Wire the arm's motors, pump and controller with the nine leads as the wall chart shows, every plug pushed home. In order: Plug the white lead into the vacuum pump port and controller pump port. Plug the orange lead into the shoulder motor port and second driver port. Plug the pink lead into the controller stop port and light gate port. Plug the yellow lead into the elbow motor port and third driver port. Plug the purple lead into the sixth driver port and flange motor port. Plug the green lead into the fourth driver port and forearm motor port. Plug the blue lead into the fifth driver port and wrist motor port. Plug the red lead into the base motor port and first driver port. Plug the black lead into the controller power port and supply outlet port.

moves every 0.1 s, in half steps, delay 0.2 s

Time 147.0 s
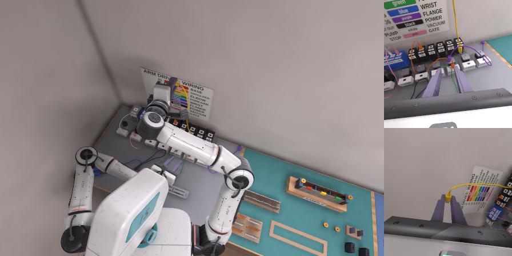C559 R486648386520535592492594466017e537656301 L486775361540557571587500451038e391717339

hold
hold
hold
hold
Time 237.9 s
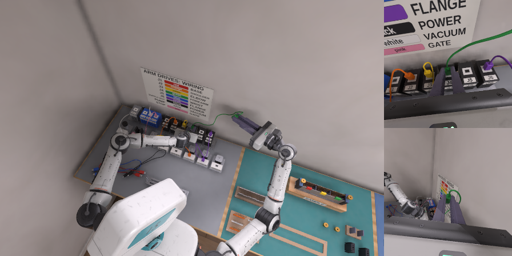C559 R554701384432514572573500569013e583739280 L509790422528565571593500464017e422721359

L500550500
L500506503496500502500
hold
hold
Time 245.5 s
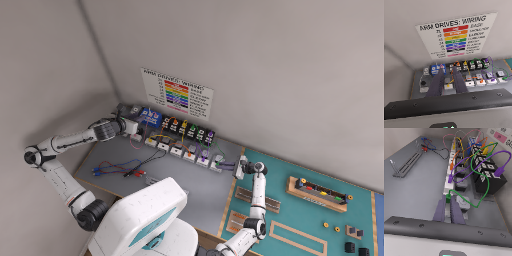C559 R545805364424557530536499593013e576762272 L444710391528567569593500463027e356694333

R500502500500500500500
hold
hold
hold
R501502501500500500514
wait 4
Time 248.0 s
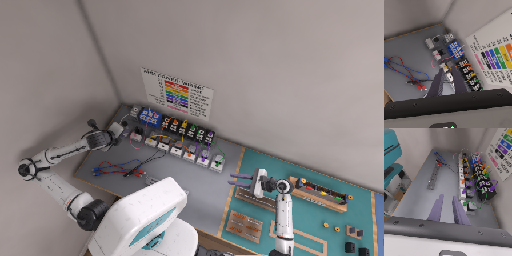C559 R554763327425558531537499593027e594746235 L419737380510583555554449567024e344708324

R499462455 L467536485485440478500
R498478473 L467534485487440476500
R500492489 L467534485489440476500
L467534485490438479500
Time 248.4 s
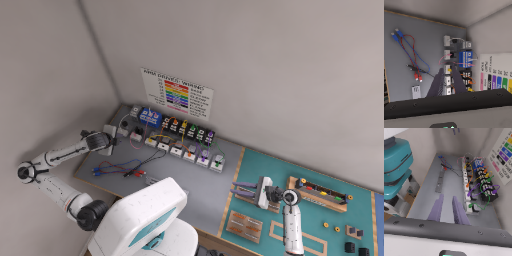C559 R553754316424558531537499593027e595737224 L412745377502587549508451587024e343711322

R500500500 L470532485491438480500
L470532485491438480500
L468534484492438482500
L467534485494438483500
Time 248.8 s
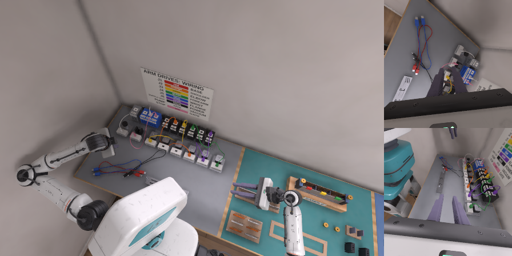C559 R553754316424557530537499593027e595737224 L405752374495591542460460582024e341714320

L468532484495436485500
L468532484497436486500
L467532485498436487500
L467532485500436489500
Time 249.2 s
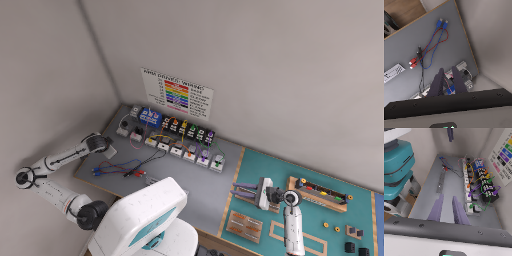C559 R553754316424557530536499593027e595737224 L398760370488593534422470554024e340716317

L468532484500436489500
L468532484501436490500
L467532485501434493500
L467534485503434494500
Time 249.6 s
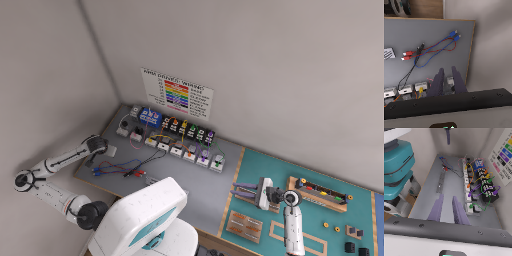C559 R553754316424557530536499593027e595737224 L390767367481594527403477510024e338718315

L468534484506436494500
L467534482507436496500
Re499500501 L466536484507436498500e495514490
L466536484507434498500
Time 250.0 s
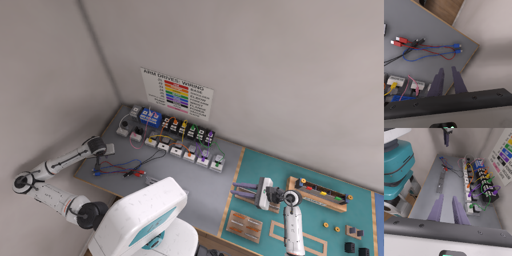C559 R553754316424557530536499593027e595737224 L383775363474595518409482462024e337719312

L466536484508434500500
L464540480510436501500
L464542483511436503500
L464544483513436504500
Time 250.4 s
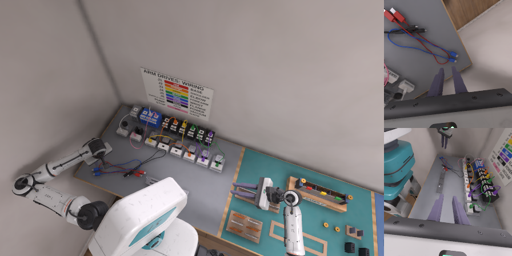C559 R553754316424557530536499593027e595737224 L375783360467594509439486422024e336722310

L464548483514436505500
L466552484513438507500
L473554488513444507500
L483554492513452507500
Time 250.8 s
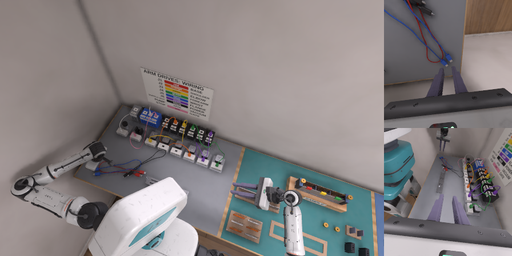C559 R553754316424557530536499593027e595737224 L367794356461592500483493402024e336722309

L491544495509468505500
L497530497506486503500
L501514499503496500500
L501504499
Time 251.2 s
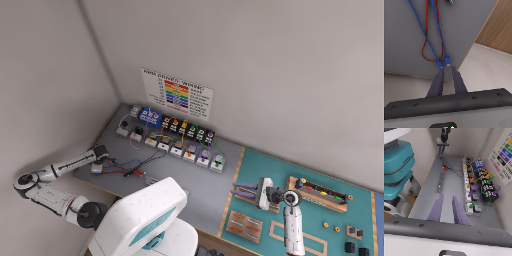C559 R553754316424558530536499593027e595737224 L365803355457590496509500400024e337722312

hold
hold
L500510500499500501500
L500520500
L500526500500498503500
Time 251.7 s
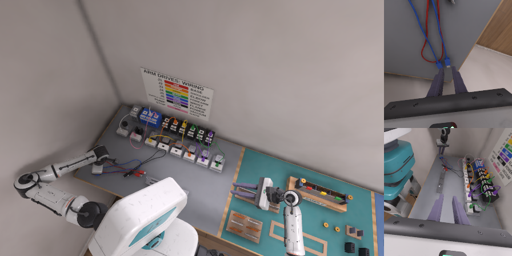C559 R553754316424557530536499593027e595737224 L365805354457590496509500400024e337722313

L500528500500498503500
L499528499
L500526500
L500520500
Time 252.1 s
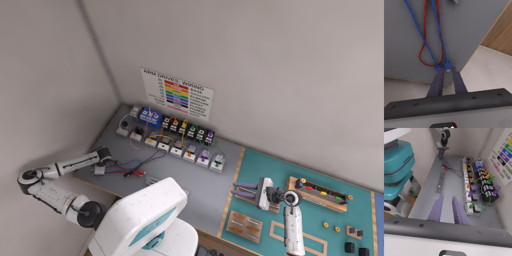C559 R553754316424557530536499593027e595737224 L365811354456589495510499401024e339722316

L500514500
hold
L500502500
L500500500500500500476
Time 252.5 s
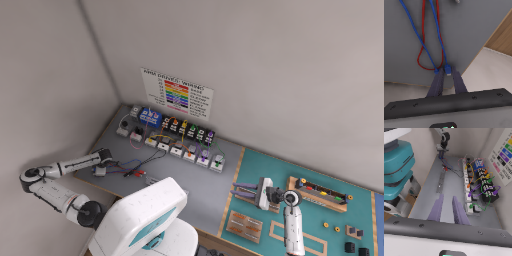C559 R553754316424557530536499593027e595737224 L364814354456589495510500401024e340722317

hold
hold
hold
hold
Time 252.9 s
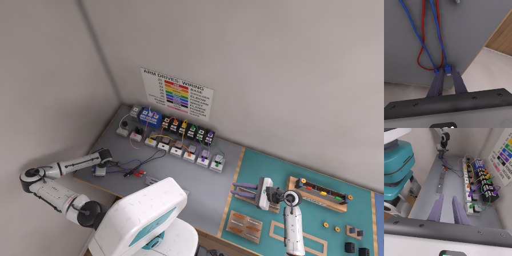C559 R553754316424557530536499593027e595737224 L364814354456589495510499401017e340722317

hold
hold
hold
L500478500
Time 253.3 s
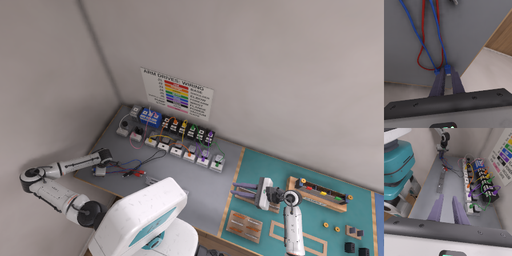C559 R553754316424557530536499593027e595737224 L364814354456589495510500401017e340722317

L504450501
L528422505499506499500
L557408507498512496500
L581410511496520493500
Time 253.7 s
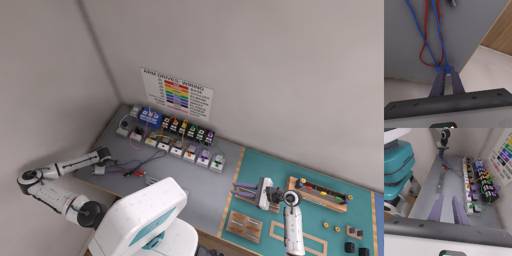C559 R553754316424557530536499593027e595737224 L367804355456590496508500400017e338721315

L597420512495526490500
L606428513497532489500e538468561
Re499504501 L612436513495534487500e547460567
L618444510495536487500e556458569
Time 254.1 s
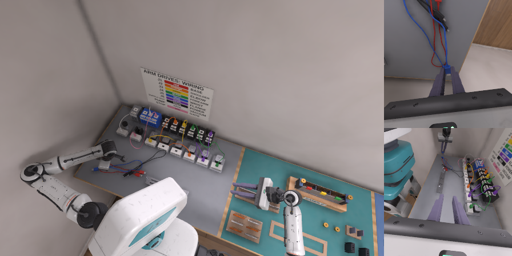C559 R553754316424557530536499593027e595737224 L387786357463593502489498401017e344717325

L622454508498538487500
L626464504500542486500
L629474501500542486500
L632482498501544487500e579470556
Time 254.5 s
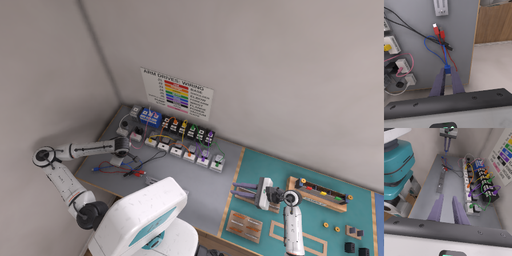C559 R553754316424558530536499593027e595738224 L413775358473596510460499408017e358708340

L633490494501546487500e583468549
L634496492504548487500
L633500491507548487500
L634504489508550488500
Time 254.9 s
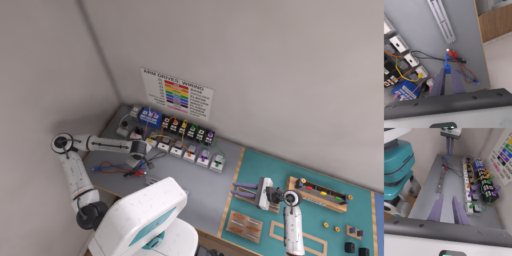C559 R553754316424558530536499593027e595738224 L442772357485597519432504427017e377702351

L634504487510552490500
L634500484513552493500e600492520
L634496484515552493500e601488510
L633492482515550493500e598490502
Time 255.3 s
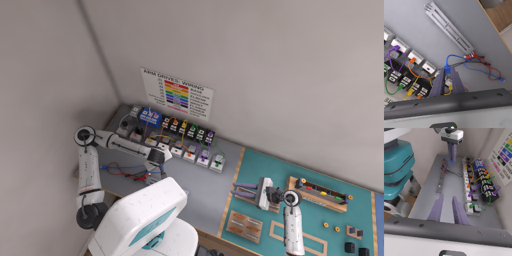C559 R553754316424558530536499593027e595738224 L471773354500596529410513459017e400700357

L631486478517550494500e596490495
L631478475521552495500e594488488
L629472474523552497500e591484479
L625464473524550498500e587480472
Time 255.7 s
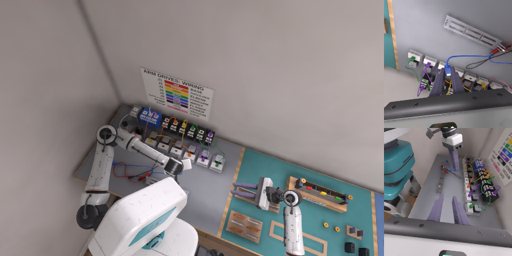C559 R553754316424558530536499593027e595738224 L499770349516591538402518498017e422698356

L621454471525548499500e581478467
L611436473527548501500e566470463
R499500501501500499511 L597418482530546501500e547462462
R489504509504504490500 L575398494530544501500e522454468
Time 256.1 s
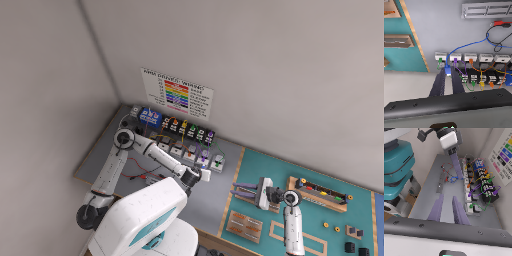C559 R553754316424558530536499593027e595738224 L526759342531583546408514537017e440692348

R478512518509508479500 L552382503531542502500e498450476
R463522531516512460500 L527374512533540503500e475448482
R450530538520514447500 L508372518534538505500e461450488
R446530540520514441500 L494370524534536505500e449452493
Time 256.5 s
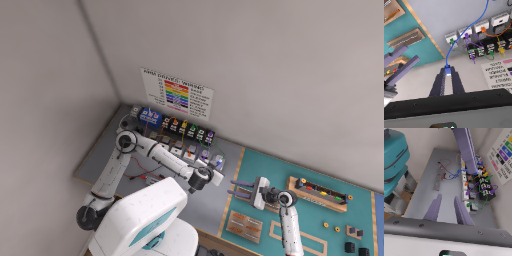C559 R549757320437568538540487591038e595735223 L538735342545572552425499566017e441682342

R449526540518512440500 L487372526534534505500e442458494
R449524540515512440500 L482374527536532506500e443464493
R450524541514514442500 L481374529537530508500e446468493
R454518539511520450500 L480374530534528508500e450472491
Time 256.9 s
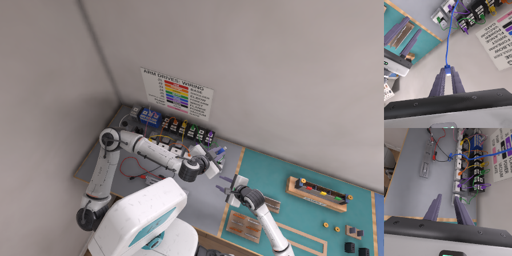C559 R535764329481583553534455583038e595742241 L535703348558559556448474581017e429672341

R456514535510530466500e443516656 L478376529534524508500e454476490
R460510528511544491500e454492616 L478376529536522506500e459478488
R467508521513556515500e467478579 L478376532534522505500e463482490
R471510519516558526500e470476560 L477376533533520506500e469484490
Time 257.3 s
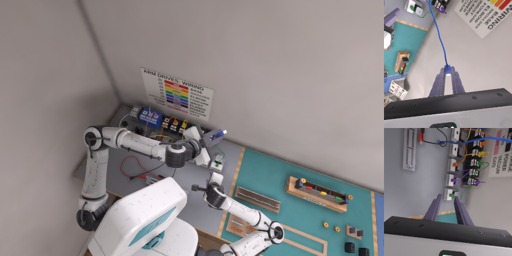C559 R527767336509580559541443571038e585745273 L531679354565549558463453580017e419667339

R469512521518556528500e468476557 L475378535531516505500e476486488
R468510519519556529500e465474558 L474388536527514504500e483488489
R469510518522554529500e460474556 L475404535524512504500e488490492
R469510518522552529500e458474553 L481432526517508502500
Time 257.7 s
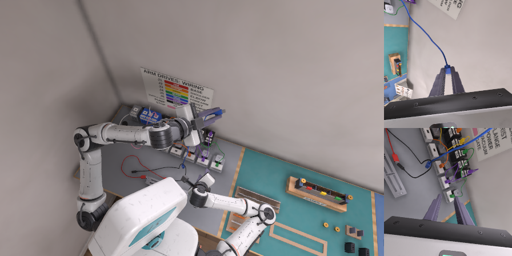C559 R520769340520574564576447537038e578740286 L526652362571539559476435572017e414663336

R469510518522550529500e453474552 L489460514510504501500
R469508518525550529500e449472551 L496482507506500500500
R469508518528550529500e446458551
R469508518531548532500e440444548
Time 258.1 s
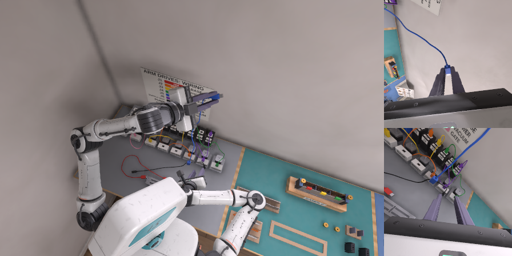C559 R514771345531568567593462495038e567734298 L523642366573534559480428567017e413662335

R469508518531548532500e436446544
R471508516529544530500e434456537
R472508515528536526500e439460530
R473510513517522517500e451470523
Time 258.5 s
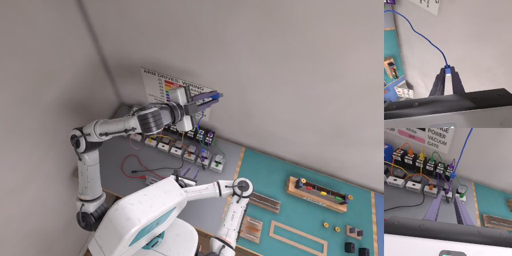C559 R506774349542559569588492453038e554723308 L523642366573534559479428567017e413662335

R478508512507510510500e464474512
R486504506e480484506
hold
hold
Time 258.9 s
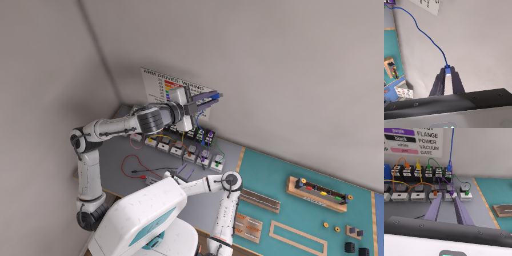C559 R503775351544557569584500446038e545717312 L523642366573534559479428567017e413662335

hold
hold
hold
hold
